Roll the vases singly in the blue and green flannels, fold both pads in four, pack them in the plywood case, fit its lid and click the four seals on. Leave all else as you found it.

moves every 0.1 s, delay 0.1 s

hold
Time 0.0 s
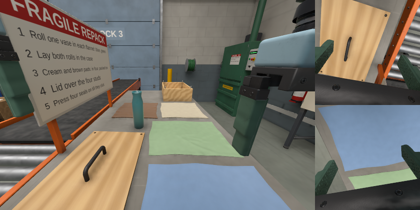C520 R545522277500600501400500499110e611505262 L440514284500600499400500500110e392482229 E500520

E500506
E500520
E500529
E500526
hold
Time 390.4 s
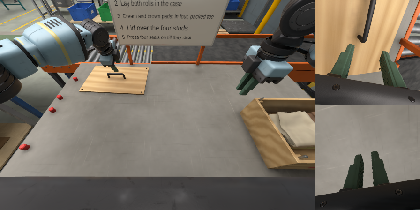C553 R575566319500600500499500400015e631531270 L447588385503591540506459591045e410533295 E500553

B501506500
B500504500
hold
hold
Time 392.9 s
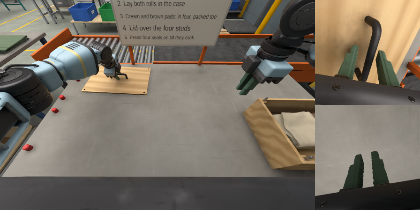C553 R575566319500600500499500400015e631531270 L442609393503592540506460591032e418546298 E500553

hold
L500500500501500500490
hold
L499500500500500500500
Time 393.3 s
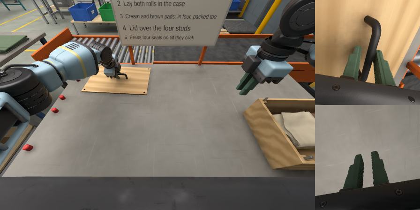C553 R575566319500600500499500400015e631531270 L442609393503591541506459591022e418546298 E500553

hold
L500500500500500500478
hold
hold
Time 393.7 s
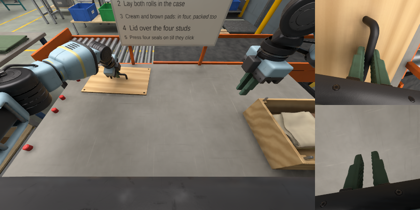C553 R575566319500600500499500400015e631531270 L442609393503591541506459591012e418546298 E500553

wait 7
L501493499
L501483498
L502471497e491481500
L503464493
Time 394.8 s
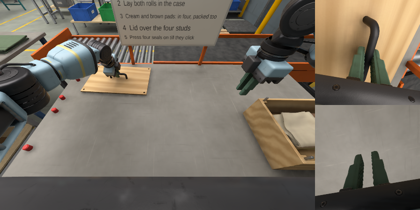C553 R575566319500600500499500400015e631531269 L442606392503591541506459591012e416544297 E500553

L506464489
L509468486500499500500
L514472482
L517472479
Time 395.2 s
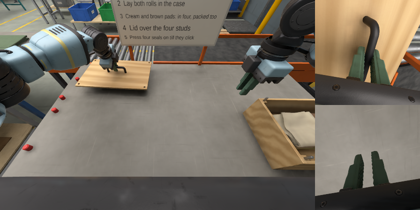C553 R575566319500600500499500400015e631531270 L444592388502591541505459591012e410536296 E500553

L519474476500500499500
L522477475500499499500e492482495
L523481474
L523484474
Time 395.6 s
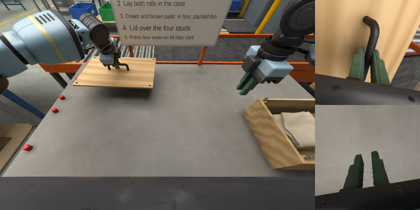C553 R575566319500600500499500400015e631531270 L453582377502591541504459591012e406529293 E500553

L521489475500500500500
L521491477
L522492477
L524492476500500500500
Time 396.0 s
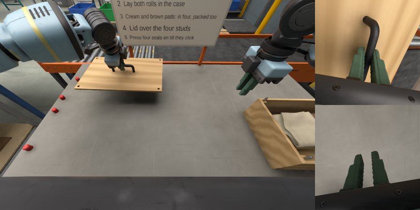C553 R575566319500600500499500400015e631531270 L463576365501591541503459591012e405524292 E500553

L524493476500499500500
L524493476e507492502
L524493476e508490501
L525494475e508493502
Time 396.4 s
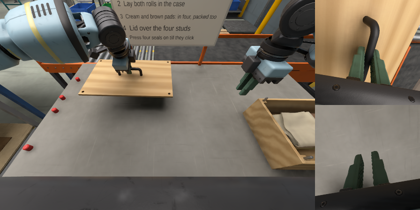C553 R575566319500600500499500400015e631531270 L472574356501591541502459591012e407522293 E500553

L525495475e510495503
L526494476500500499500e514494504
L527495475e516492504
L527496475500500500500
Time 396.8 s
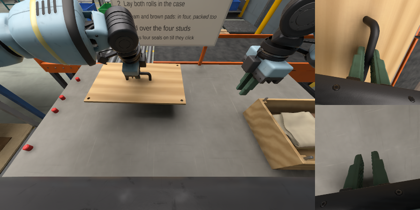C553 R575566319500600500499500400015e631531270 L483572345501591541502459591012e412519294 E500553

L528495475
L528498474
L529496475500500500500
L529497475
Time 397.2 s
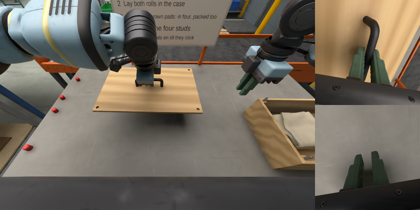C553 R575566319500600500499500400015e631531270 L495571334500591541501459591012e420517296 E500553

L526498478e523495503
L522498481500500499500e520493501
L516498486
L511499490
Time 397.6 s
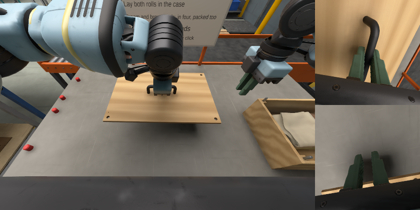C553 R575566319500600500499500400015e631531270 L507570325500591541501459591012e430515298 E500553

L506498495500500500500
hold
hold
hold
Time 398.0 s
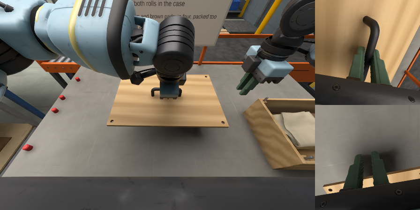C553 R575566319500600500499500400015e631531270 L510570322500591541501459591012e433514298 E500553

hold
B500498500
B499495500
B499492500
L501498499 B499490500
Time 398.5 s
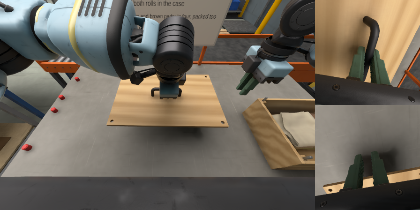C553 R575566319500600500499500400015e631531270 L510570322500591541501459591012e433514298 E500553

B498488500
B498485500
B498483500
B498481500
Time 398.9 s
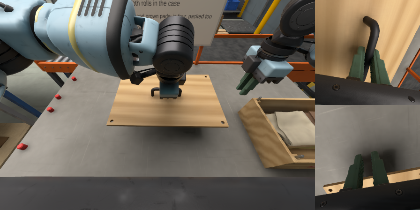C553 R575566319500600500499500400015e631531270 L510570322501591541501459591012e432514298 E500553

B497479500
B497477499
B497475499
B496473500
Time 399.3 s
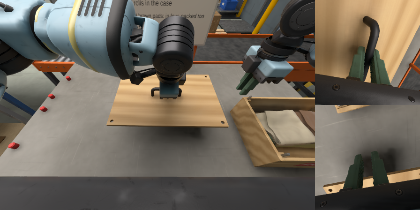C553 R575566319500600500499500400015e630531270 L510570322500591541501459591012e432514298 E500553

B496471500
B496469500
B496468500
B496467500
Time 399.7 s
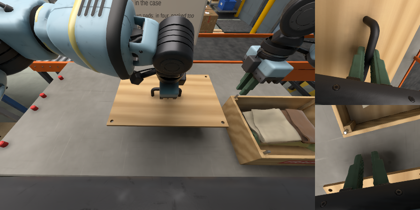C553 R575566319500600500499500400015e630531270 L510570322500591541501459591012e431514298 E500553

B496466500
B495464500
B495463499
B495462499
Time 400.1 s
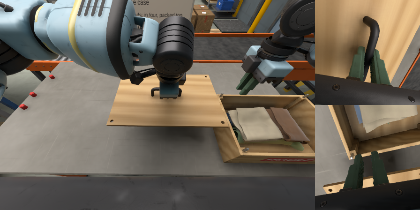C553 R575566319500600500499500400015e629531270 L510570322500591541501459591012e431514298 E500553

B495461500
B495461500
B495461500
B495460499
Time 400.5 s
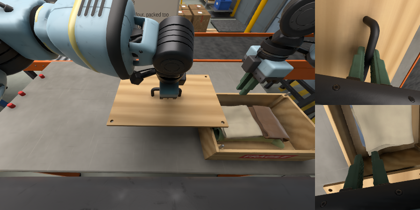C553 R575566319500600500499500400015e629531270 L510570322500591541501459591012e431514298 E500553

B495461499
B495461500
B495461500
B495461500
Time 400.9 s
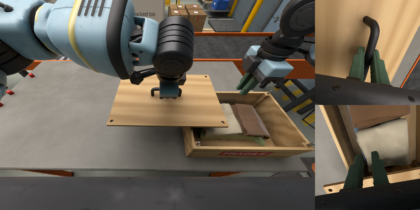C553 R575566319500600500499500400015e629531270 L510570322500591541501459591012e431514298 E500553

B495462500
B495462500
B495463499
B495465499
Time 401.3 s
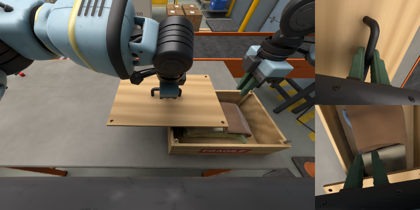C553 R575566319500600500499500400015e629531270 L510570322500591541501459591012e431514298 E500553

B495466500
B496466500
B496468500
B496470500
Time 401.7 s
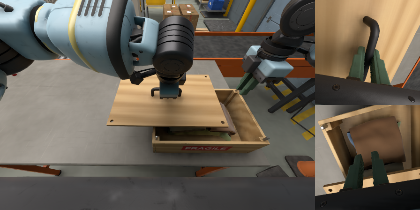C553 R575566319500600500499500400015e629531270 L510570322500591541501459591012e431514298 E500553

B496472500
B496473500
B497475500
B497477499
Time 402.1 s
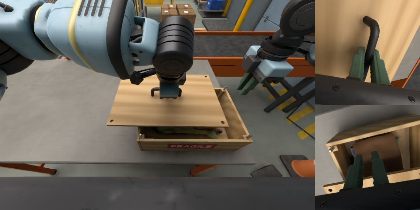C553 R575566319500600500499500400015e630531270 L510570322500591541501459591012e432514298 E500553

B497479499
B498481500
B498484500
B498486500
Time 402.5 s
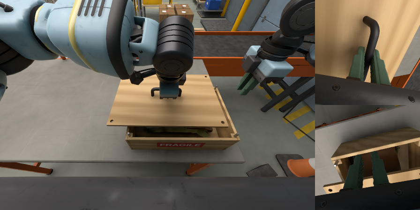C553 R575566319500600500499500400015e630531270 L510570322500591541501459591012e432514298 E500553

B499488500
B499491500
B499494500
B499496500
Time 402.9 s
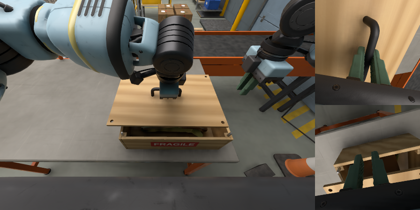C553 R575566319500600500499500400015e631531270 L510570322500591541501459591012e432514298 E500553

hold
hold
hold
L501499498
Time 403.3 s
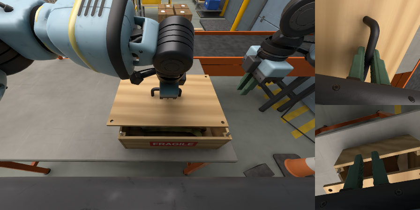C553 R575566319500600500499500400015e631531270 L510570322500591541501459591012e433514298 E500553

L504499496
L506499494
L507499493
L507499492
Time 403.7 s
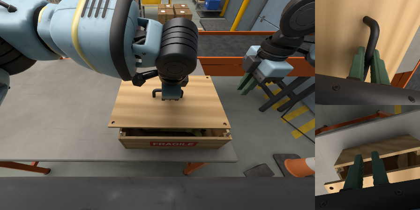C553 R575566319500600500499500400015e631531270 L512571320500591541501459591012e434514298 E500553

L507499493
L506500494
L505501495500499500500
L504502496
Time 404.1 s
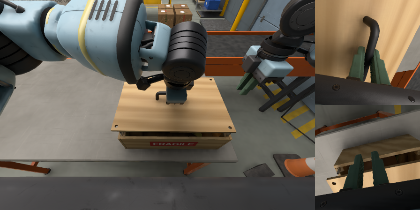C553 R575566319500600500499500400015e631531270 L515571318500591541500459591012e437514298 E500553

L504502496
L503503496
L502504497
L502503498
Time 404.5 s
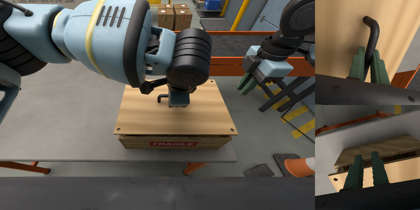C553 R575566319500600500499500400015e631531270 L516573316500591541500459591012e439515298 E500553

L501502499
hold
hold
hold
L500499499
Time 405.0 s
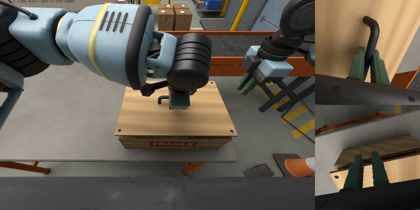C553 R575566319500600500499500400015e631531270 L516574316500591541500459591012e440516299 E500553

L501501499
L501502500
L500502500
L500502500
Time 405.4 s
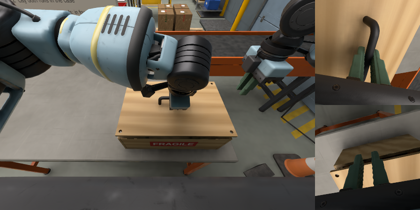C553 R575566319500600500499500400015e631531270 L517575316500591541500459591012e440516299 E500553

L500502500
L500502499
L500502499
L500502499
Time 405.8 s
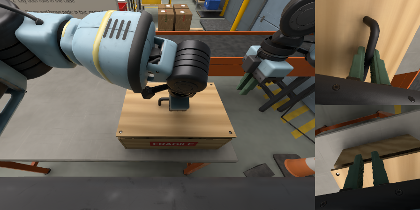C553 R575566319500600500499500400015e631531270 L517577316500591541500459591012e440517299 E500553

L500502500
L500503500
L500503500
L500503499
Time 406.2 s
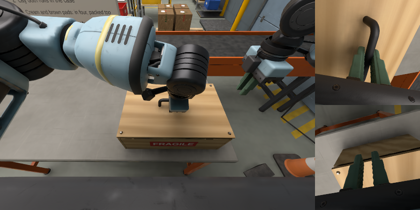C553 R575566319500600500499500400015e631531270 L517578316500591541500459591012e441518299 E500553

L500502499
L500502499
L500502500
L500502500
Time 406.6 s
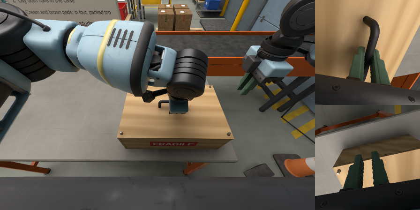C553 R575566319500600500499500400015e631531270 L517580316500591541500459591012e441519300 E500553

L500503500
L500504500
L500499500
hold
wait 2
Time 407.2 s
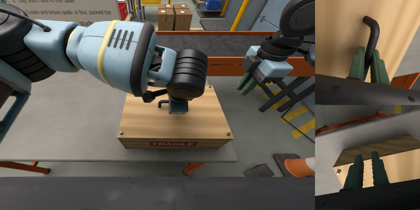C553 R575566319500600500499500400015e631531270 L517580316500591541500459591012e441519299 E500553

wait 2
L500500500500500500511
hold
L499501500
hold
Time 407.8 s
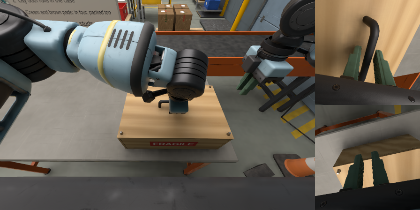C553 R575566319500600500499500400015e631531270 L517580316500591541500459591023e441519300 E500553

L500501500500500500510
L500499499
L500497498500500500504
L500493497
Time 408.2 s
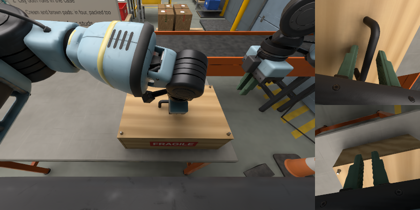C553 R575566319500600500499500400015e631531270 L516580316500591541500459591037e441519300 E500553

L500490496
L500486495
R499500500 L499484494500500500504
R495500497 L497483496498500500500
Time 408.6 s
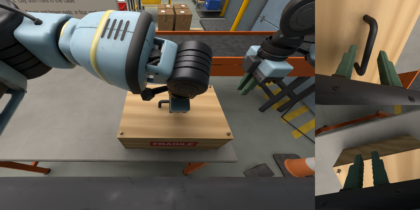C553 R575566319500600500499500400015e631531270 L516575314500591541500459591041e440517299 E500553

R488500493500500500504 L495482500496500500500
R480500488 L490486509493500500500
R474500485500500500505 L485491518491500500503
R471500484 L481495525490500500500
